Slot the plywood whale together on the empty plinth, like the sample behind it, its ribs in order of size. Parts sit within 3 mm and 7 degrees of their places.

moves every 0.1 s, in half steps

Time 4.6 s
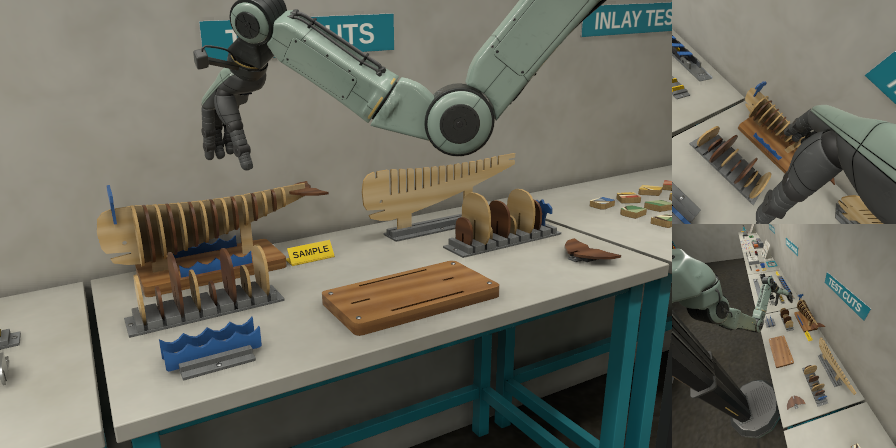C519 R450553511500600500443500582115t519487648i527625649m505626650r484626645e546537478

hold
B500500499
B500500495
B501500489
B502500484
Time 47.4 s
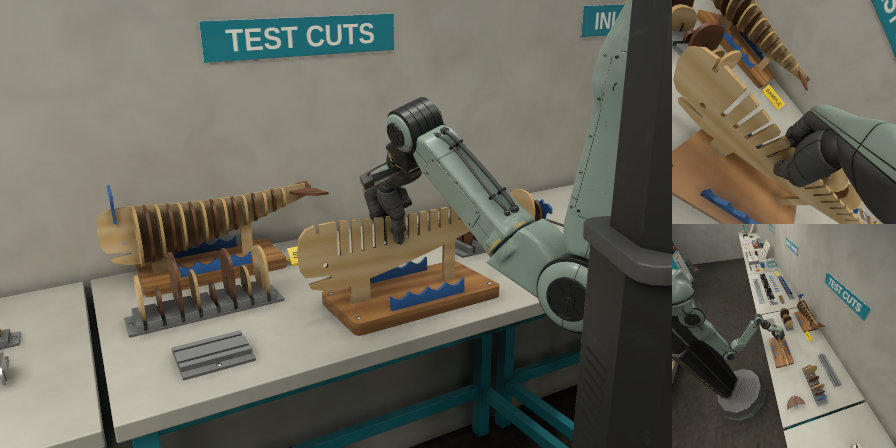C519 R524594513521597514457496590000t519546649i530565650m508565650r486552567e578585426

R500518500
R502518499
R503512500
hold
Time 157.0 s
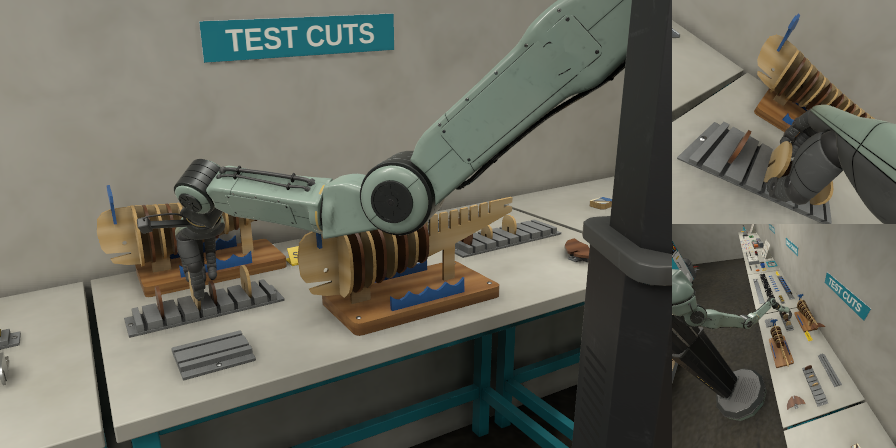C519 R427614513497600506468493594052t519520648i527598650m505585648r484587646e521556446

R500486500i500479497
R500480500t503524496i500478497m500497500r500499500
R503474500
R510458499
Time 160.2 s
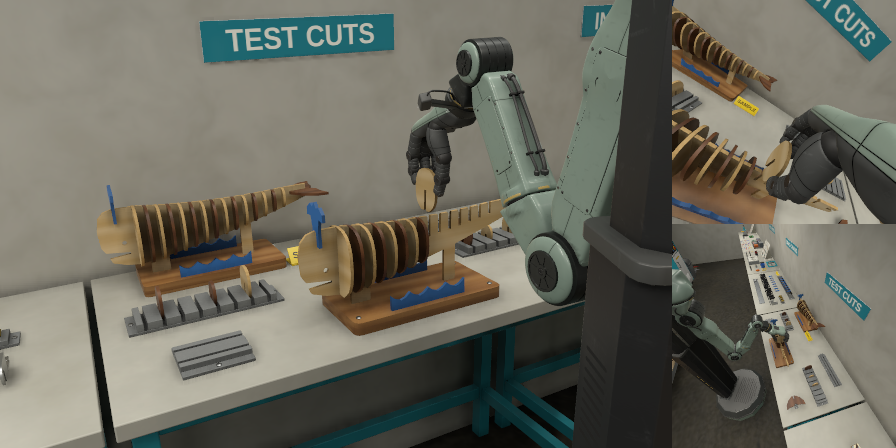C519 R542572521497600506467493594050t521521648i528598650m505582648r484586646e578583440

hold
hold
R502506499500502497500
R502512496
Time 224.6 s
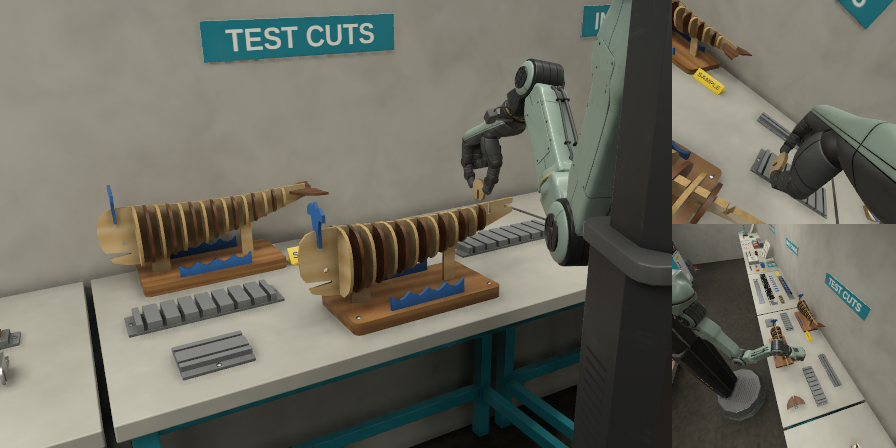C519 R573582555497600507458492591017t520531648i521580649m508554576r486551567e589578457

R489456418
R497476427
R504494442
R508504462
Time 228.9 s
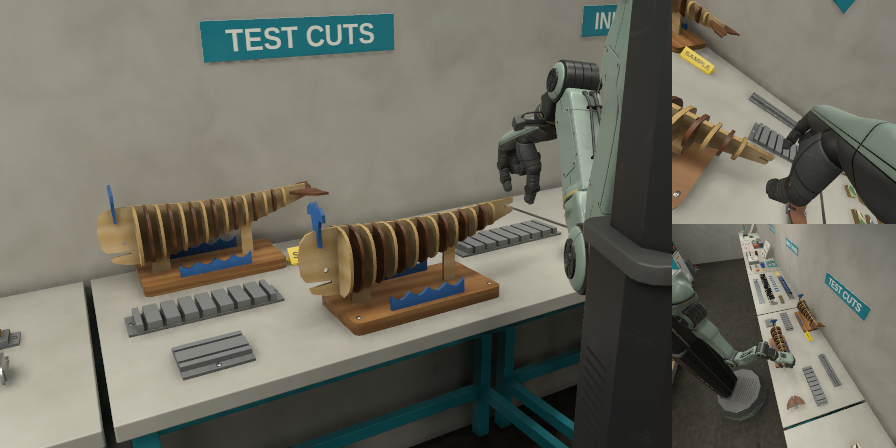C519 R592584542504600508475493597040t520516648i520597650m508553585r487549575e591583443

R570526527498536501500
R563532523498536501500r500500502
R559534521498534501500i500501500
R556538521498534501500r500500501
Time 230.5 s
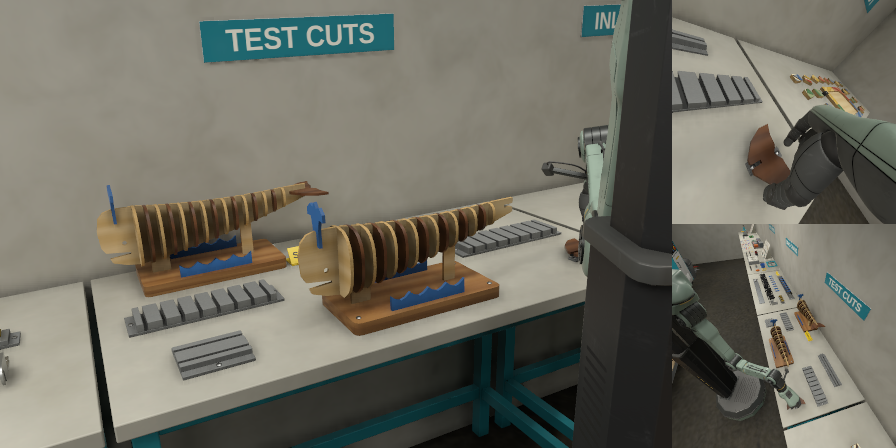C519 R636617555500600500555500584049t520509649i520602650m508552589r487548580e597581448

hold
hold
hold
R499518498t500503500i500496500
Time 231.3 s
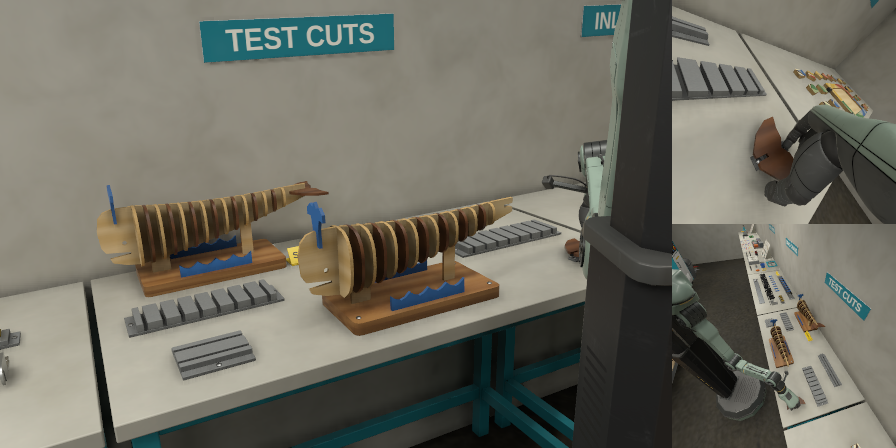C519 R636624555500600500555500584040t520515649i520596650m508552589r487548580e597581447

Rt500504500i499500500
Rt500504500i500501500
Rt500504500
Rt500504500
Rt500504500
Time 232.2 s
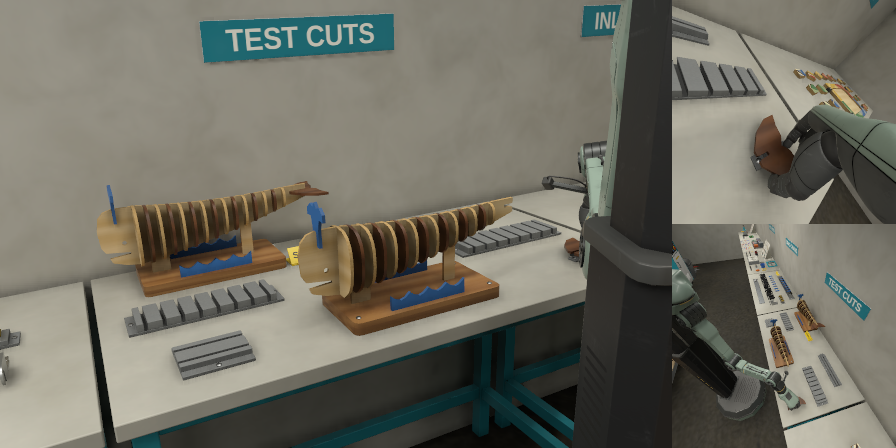C519 R636624555500600500555500584030t519525649i519597650m508552589r487548580e597581447

Rt500504500
Rt500504500
Rt500504500
Rt500504500
Rt500504499i500494500r500500499
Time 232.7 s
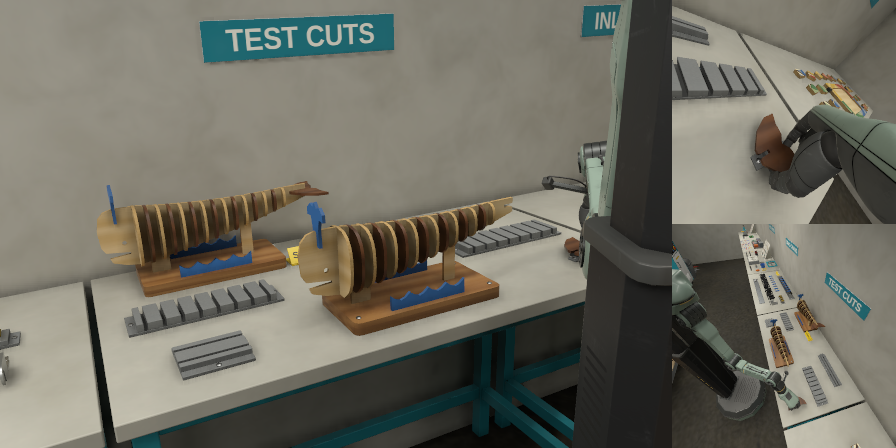C519 R636624555500600500555500584026t519530649i519598650m508552589r487548580e597581447

Rt501512497i502485499m500500497r500500497
Rt502520494i503476497m500500496r500500496
Rt502520494i503476496r500500496
Rt501520494i502475496m500500496r500500497
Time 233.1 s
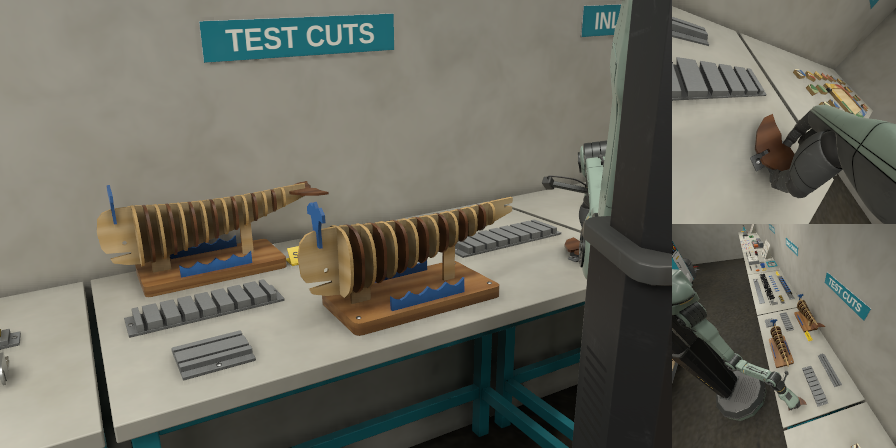C519 R636624555500600500555500584023t520532648i520596650m508552585r487548575e597581447

Rm500500496r500500497
Rm500500496r500500497
Rm500500496r500501497
R500498497m500500496r500501497
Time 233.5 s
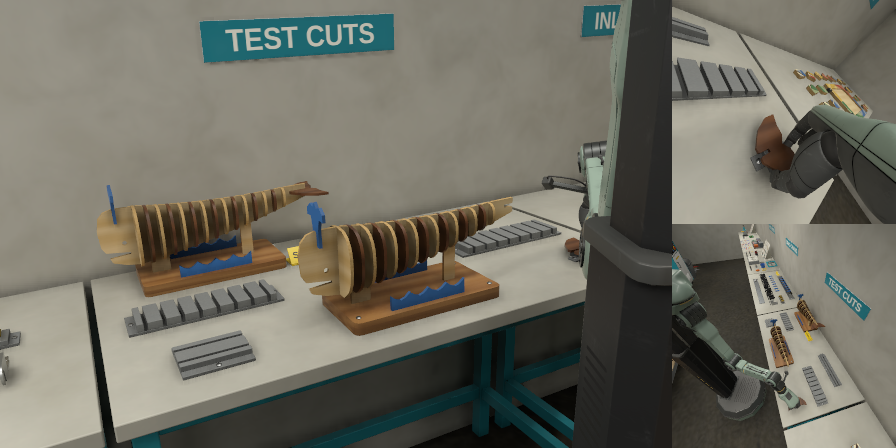C519 R636624555500600500554500584023t520532648i519596650m508552580r487549571e597581447

R500496497
R500492500m500501497r500501497
R497484500
R482470494
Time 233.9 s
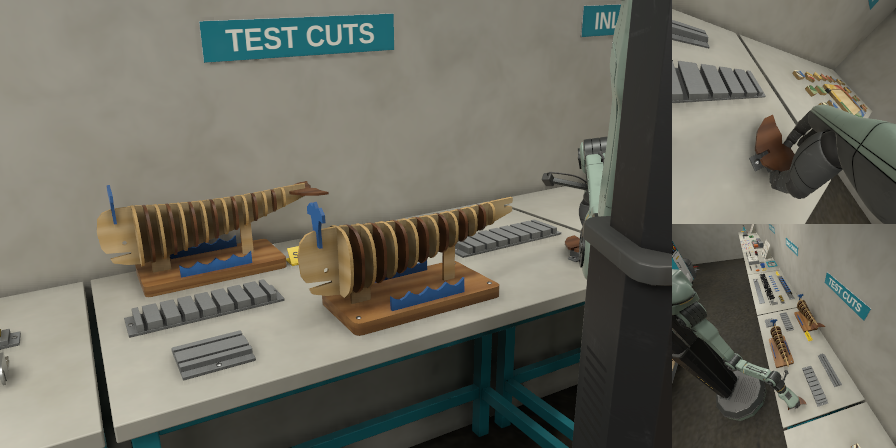C519 R636622555500600500555500584024t520531648i519595650m508553576r486550568e597581447

R464458488m500501499r500502499
R446444482
R435434479
R430430478
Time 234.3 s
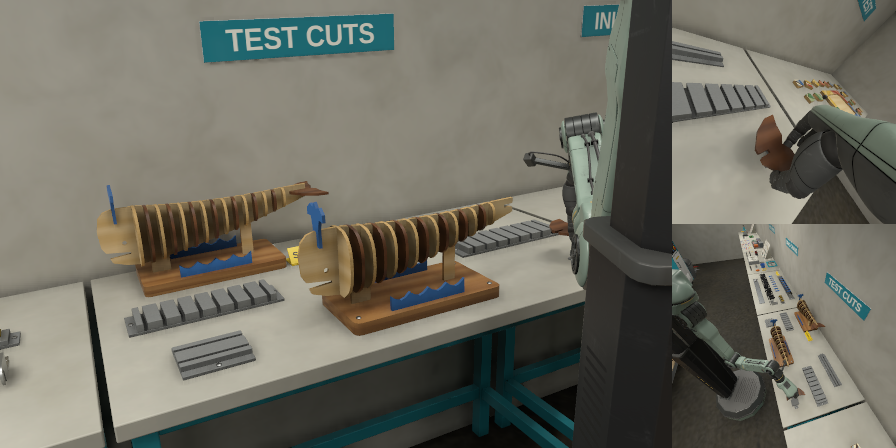C519 R623609551500600501555499584024t520531648i519595650m508554575r486552567e594582444

R428430477
R427432475
R428434477
R435446479
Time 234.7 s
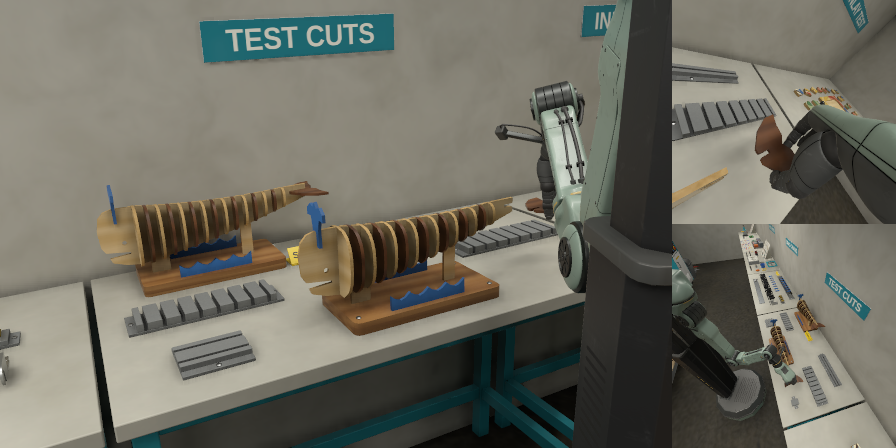C519 R608594545501600501555499584024t520531648i519595650m508554575r486552567e590582444

R446460482
R463476487
R478488492
R488496495
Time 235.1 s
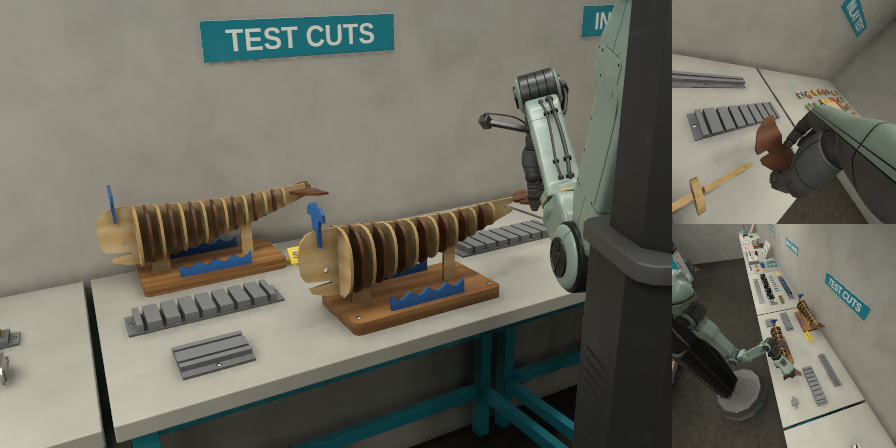C519 R600589543500600500555500584024t520531648i519595650m508554575r486552567e587582445

R492498496
hold
hold
hold
R491502489504502502500
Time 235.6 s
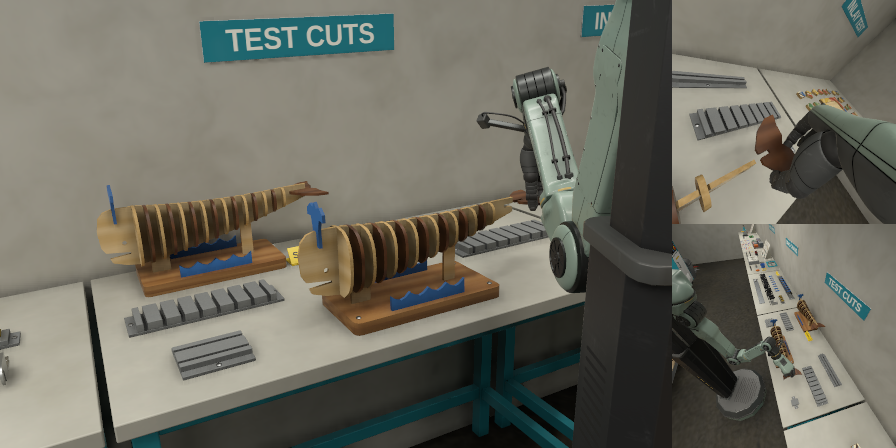C519 R600589542500600500555500584024t520531648i519595650m508554575r486552567e587582445

R483504480508502504500
R483502483
R484500490
R484500493
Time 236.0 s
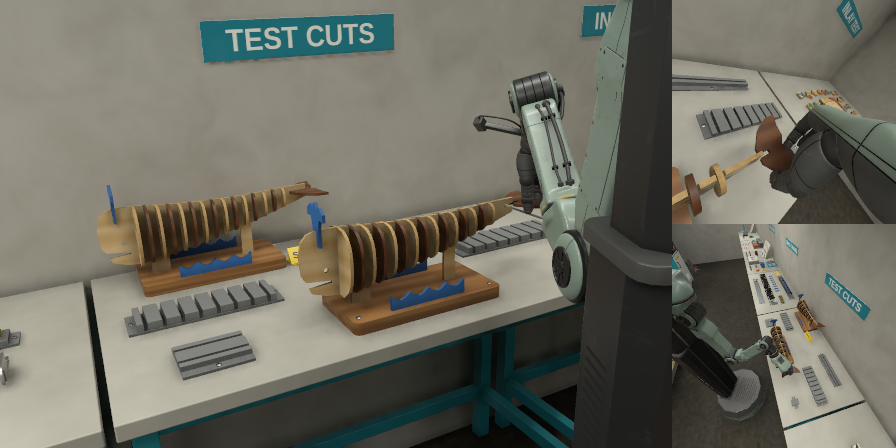C519 R596590539499600504555498583024t520531648i519595650m508554575r486552567e586584440

R484500493
R479500491t500520495i504476496
R477500488
R478500490
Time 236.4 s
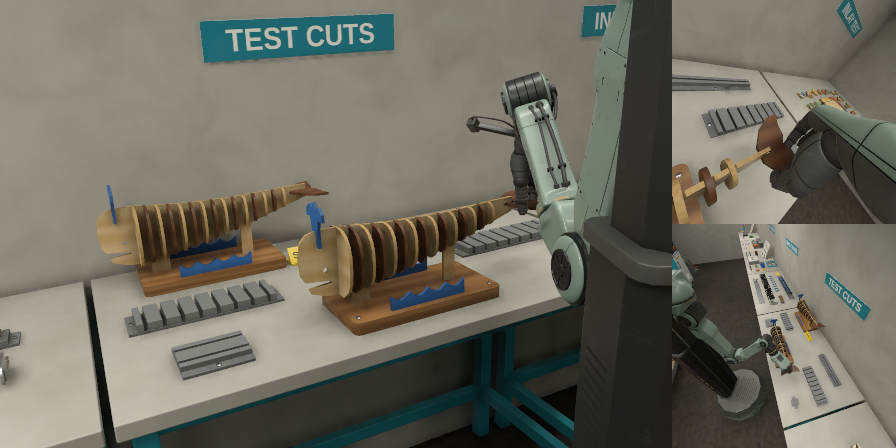C519 R592590537499600504556498583024t520532648i519596650m508554575r486552567e585584438

R484500493
R491500495
hold
hold
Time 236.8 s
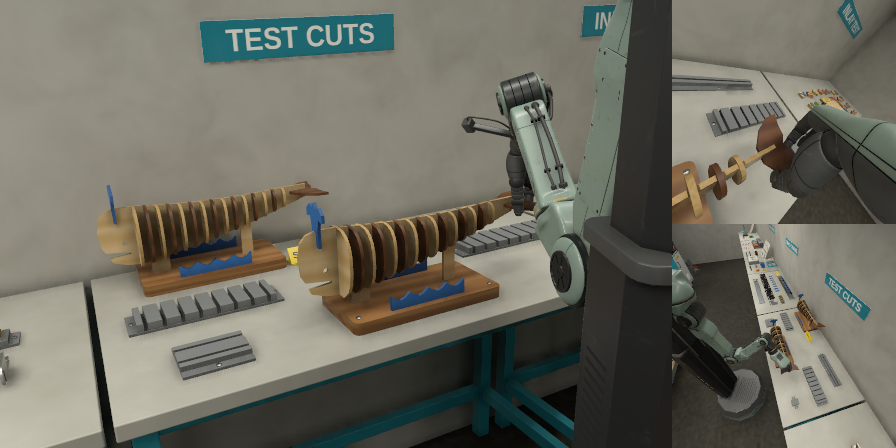C519 R591590537499600504556498583024t519532648i519596650m508554575r486552567e585584438

R488502495497498497500
R478502492495496494500
R477502491496496495500
R478502490
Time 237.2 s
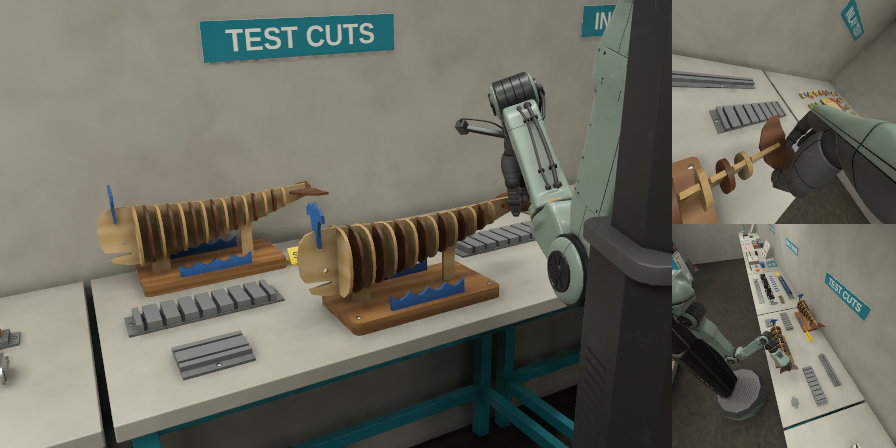C519 R588590535502600502555497584023t518533648i519597650m508554575r486552567e584584438

R482502491t501517495
R485502494
R490502498t502514496
R496502498
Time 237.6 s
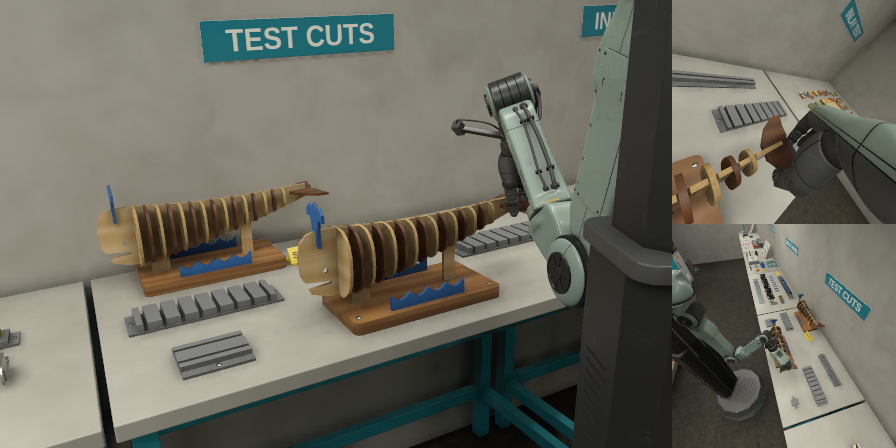C519 R587590535502600502555497584022t517536647i518599650m508554575r486552567e583584437

R496502498
hold
hold
R489504496500490497500
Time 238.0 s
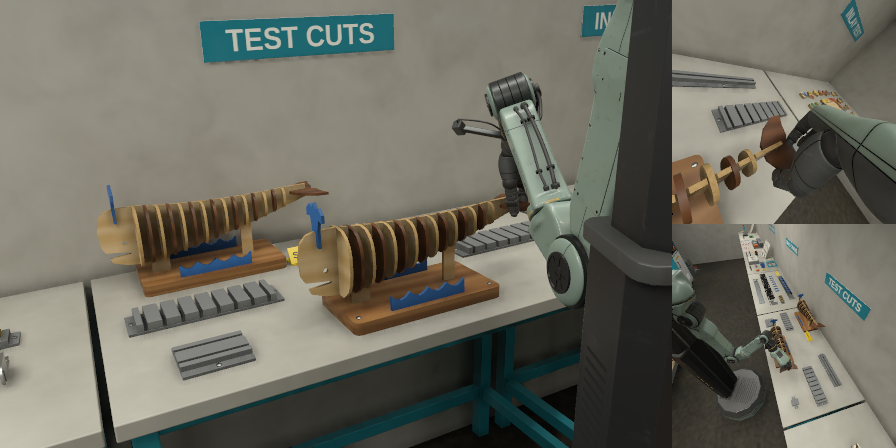C519 R587590535502600502555498584022t518535647i518599650m508554575r486552567e584584438

R482506494500484494500
R479506494500488497500
R482506494
R489504496
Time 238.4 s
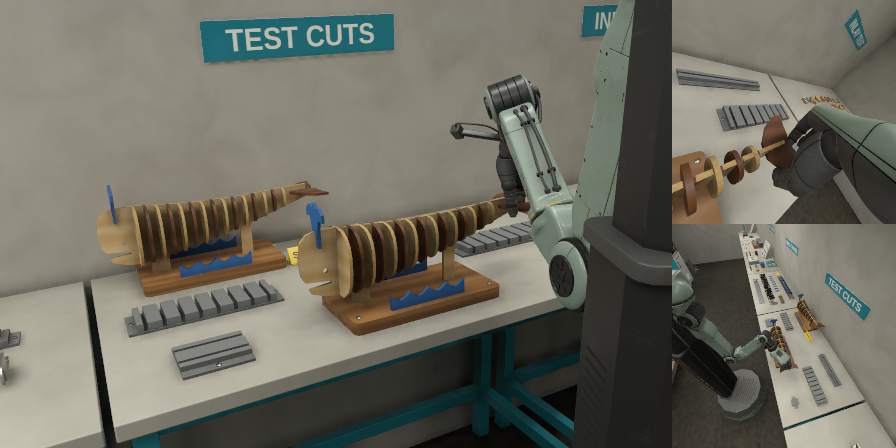C519 R586590534504600503550495587022t518537647i518600650m508554575r486552567e584584436

R493504498t501511497
R493504498
hold
hold
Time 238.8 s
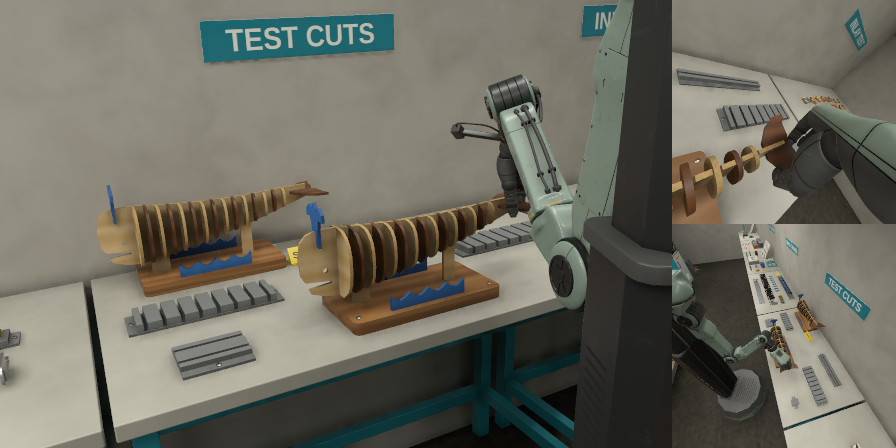C519 R586590535504600503550495587022t518536647i518600650m508554575r486552567e584584436

R490504498497494497500
R488506495498492494500
R484508493497492497500
R484508493
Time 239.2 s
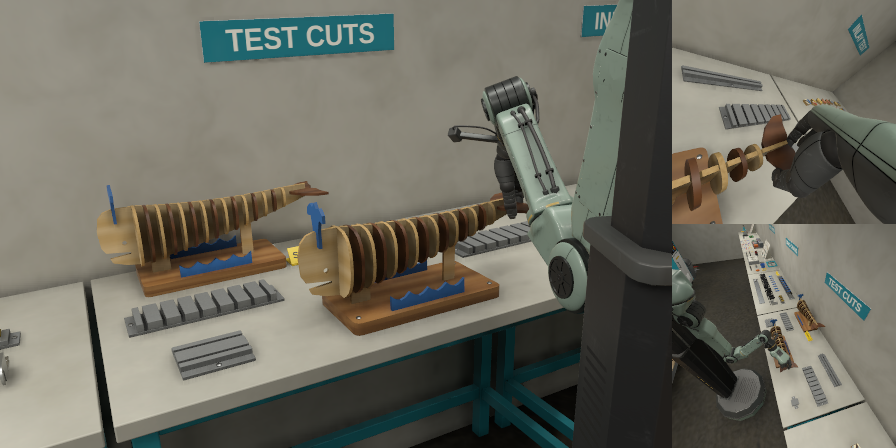C519 R585590534507600502547495588022t518535647i518599650m508554575r486552567e583585435

R492504496
R497502500
R497502500
Rt501514496
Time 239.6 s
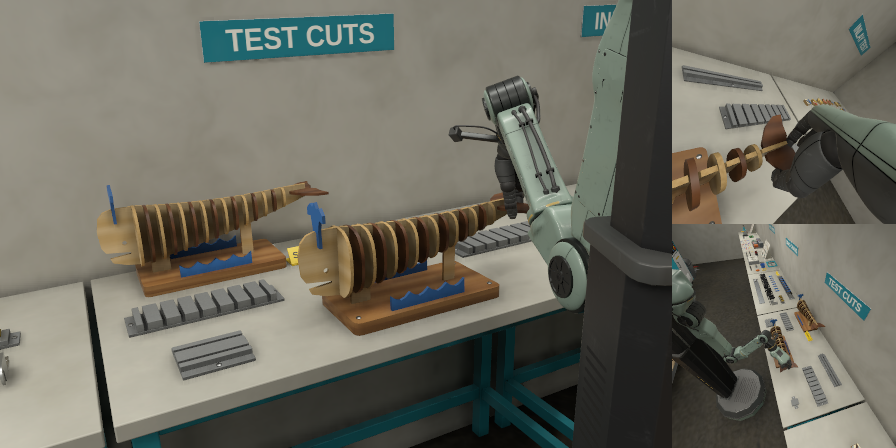C519 R586590534507600502547495588023t518534648i518598650m508554575r486552567e584585435

hold
R496502498500498500500
hold
hold
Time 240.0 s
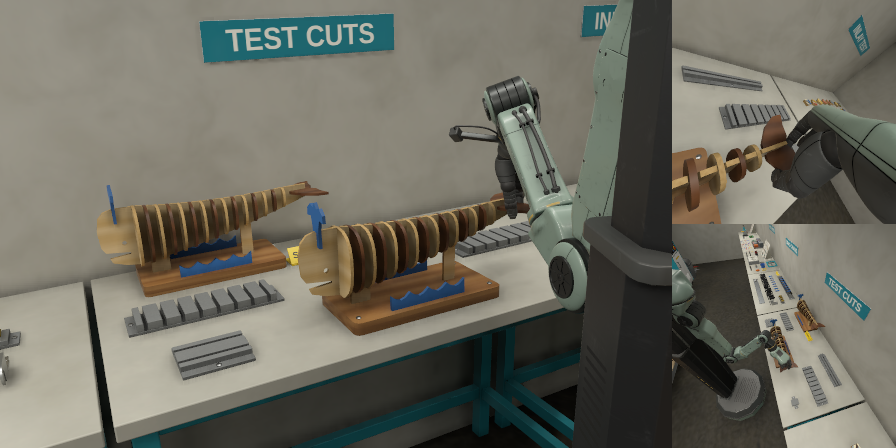C519 R586590534507600502547495588023t518534648i518597650m508554575r486552567e584585435

R496502501
hold
R496502501
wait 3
R500500500500500500500
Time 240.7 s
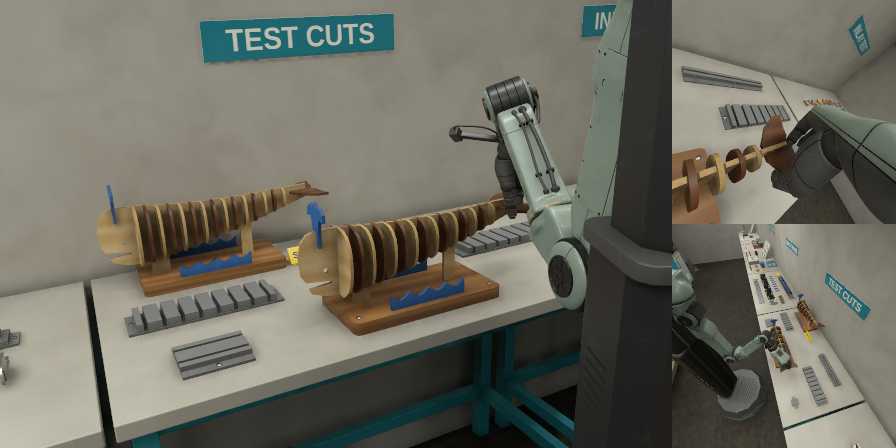C519 R586590535507600502546495588023t518533648i518597650m508554575r486552567e584584436

hold
R497500500
hold
R500500500500500500500
hold
Rt501518496i504475496
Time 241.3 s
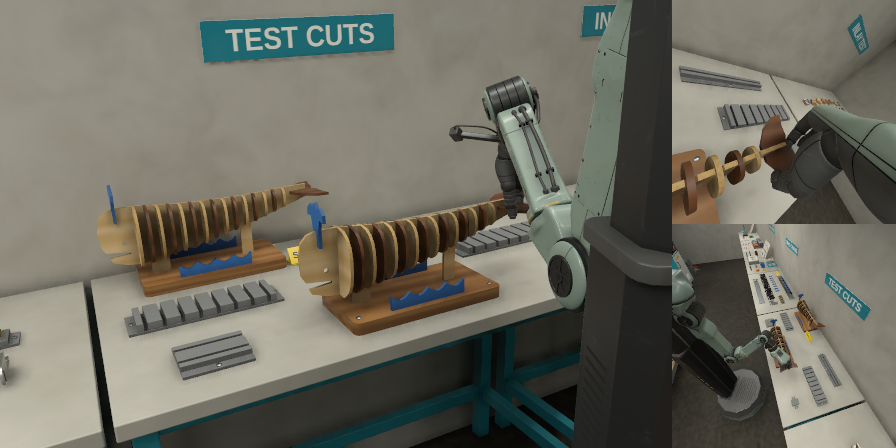C519 R586590535507600502547495588024t518532648i519595650m508554575r486552567e584584436

hold
Rt500513498i502482498
R494500500500498500500t500504499i500495500
R493502498499496498500t500500499i499501500
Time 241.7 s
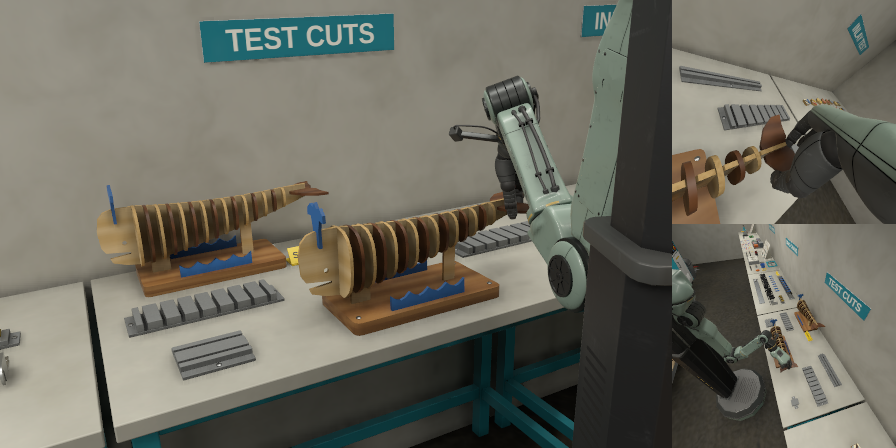C519 R586590535507600502547495588025t518532648i519597650m508554575r486552567e584584436

R493502498
Rt500498500i501499500
Ri501499500
Rt500496500i501501500
Rt500489500i501504500m500499505r500498504
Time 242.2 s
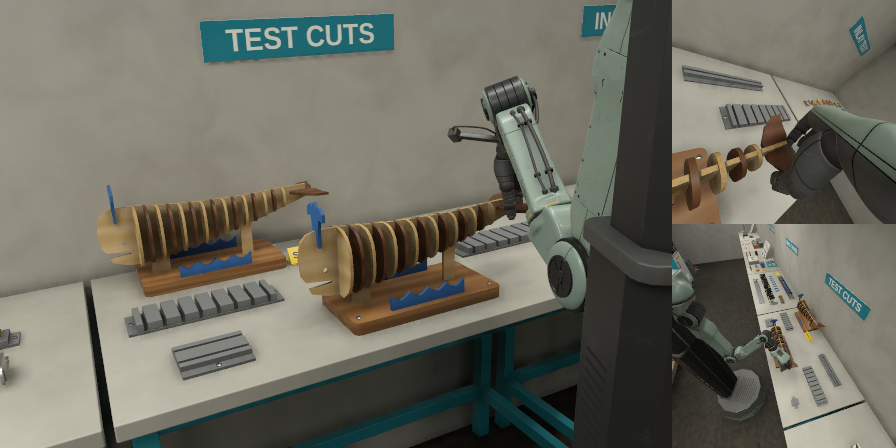C519 R585590535507600502546495589029t518530648i518601650m508554575r486552567e583584436

Rt501482501i502508500m500499507r500499506
Rt501481501i502512500m500500507r500499506
Rt501485501i502513500m500500507r500499506
Ri500508500m500500506r500499505
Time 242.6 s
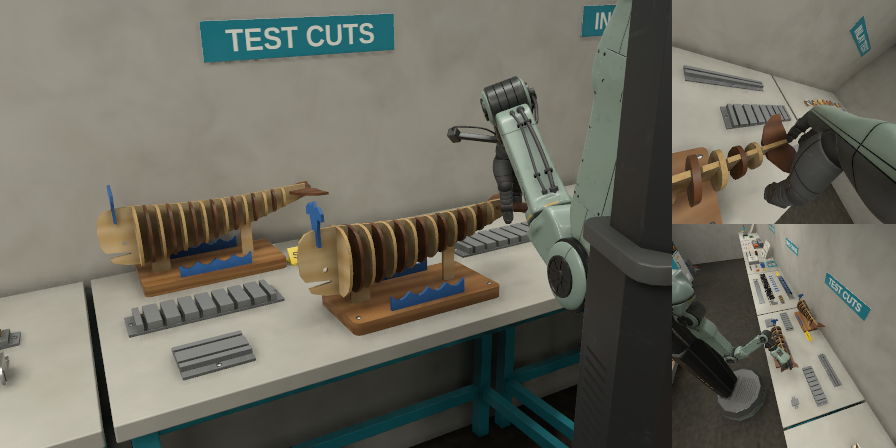C519 R585590535507600502546495589056t519509649i520614650m508553584r487550575e583584436

Rt500496500i499500500m500499505r500498505
Ri499496500r500499503
Ri499495500
Ri500497500m500500501
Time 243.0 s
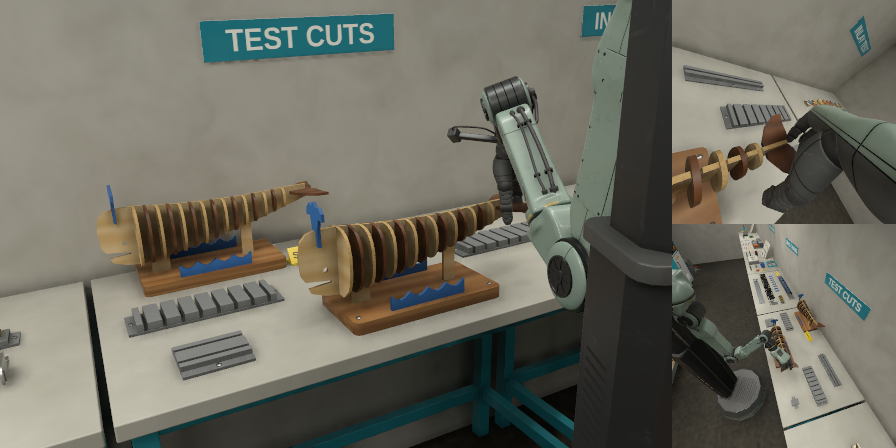C519 R585590535507600502546495589058t519505649i519612650m508552589r487548579e583584436

Ri500497500
Ri500497500
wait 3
R500498500
R500496500
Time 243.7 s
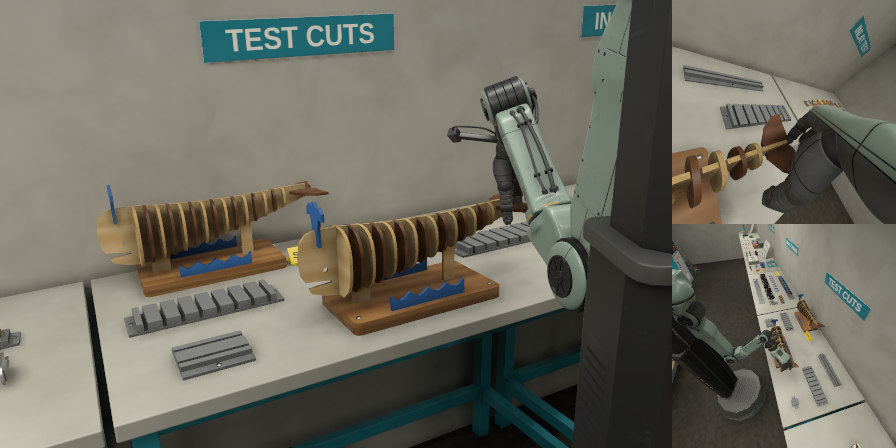C519 R585590535507600502546495589057t519505649i519609650m508552589r487549579e583584436

R503492500
R503482500
R501466502501500502500i500499500
R503450500505500503500i500498500
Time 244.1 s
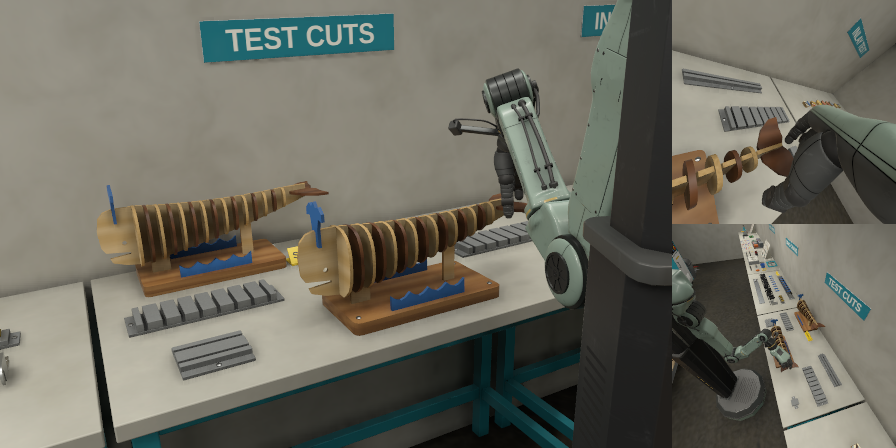C519 R586586535507600503546495589056t519505649i519609650m508552589r487549579e583584438

R513436500512500505500
R524430501518500509500
R534436503519500510500
R538448505518500509500
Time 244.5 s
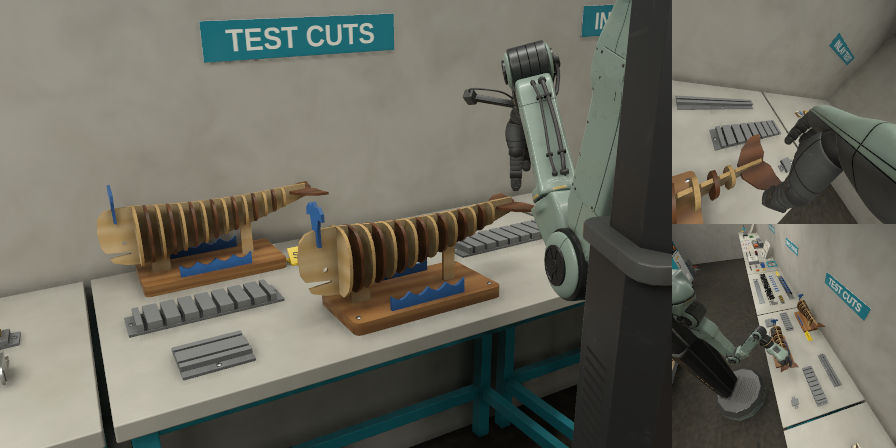C519 R590572536501599515546487588056t519505649i519607650m508552589r487549579e585583442

R534464506514500507500
R524478504509500505500
R513492503
R503498500
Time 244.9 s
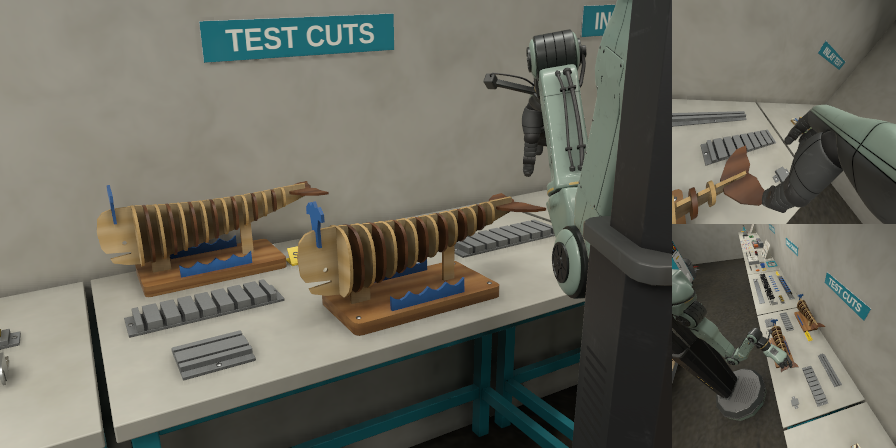C519 R595566537497598522547482587056t519505649i519607650m508552589r487549579e587583442

hold
hold
R482492497
R464486491502498499500
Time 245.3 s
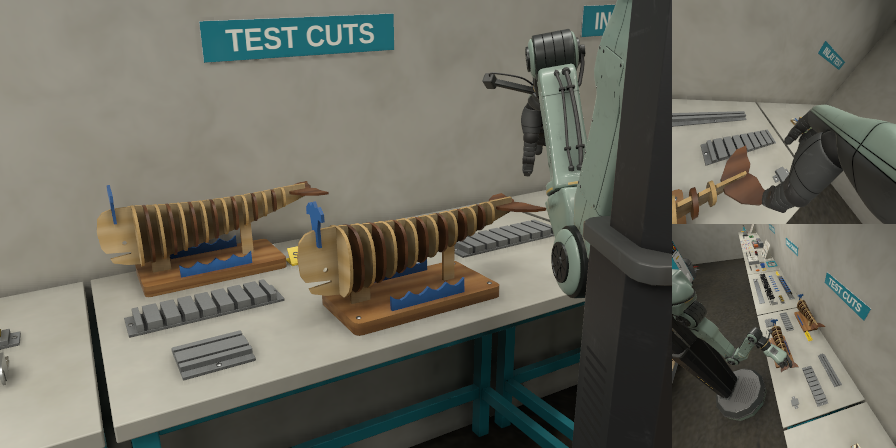C519 R594565536497598522547482586056t519505649i519607650m508552589r487549579e586583443

R454492489500486497500
R454502489496474495500
R461508491495468497500
R468512493495468497500
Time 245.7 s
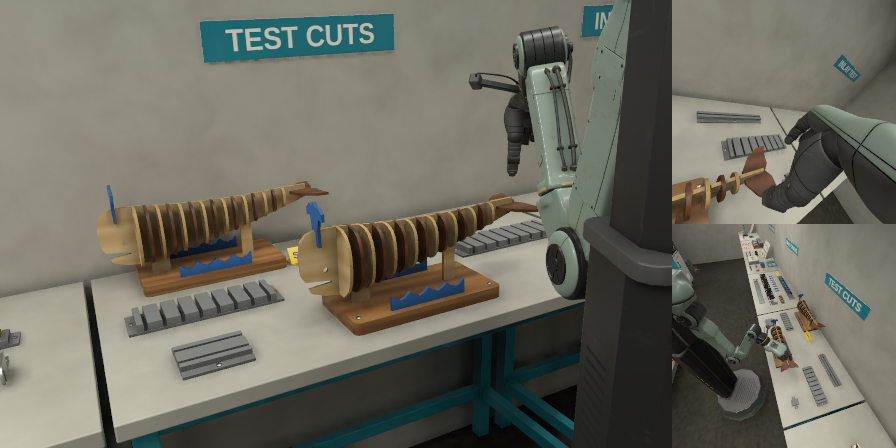C519 R584565534497598520531482593056t519505649i519607650m508552589r487549579e585583442

R472514495495468497500
R474516493495466497500
R474516493496466495500
R475518495496468495500
